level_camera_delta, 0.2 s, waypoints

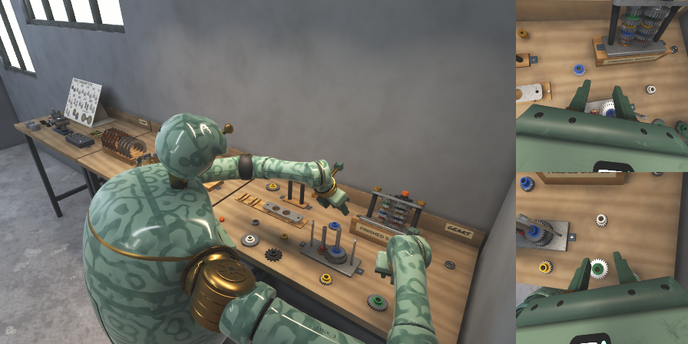R 365 691 623, 18 87 47, 94 -1 -35, 41. L 265 635 868, 48 82 31, 54 0 -84, 41. Base. Camera 1648, -1 49 87, 100 2 0

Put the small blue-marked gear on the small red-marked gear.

R500500499 L510515549497512505500 B500500500
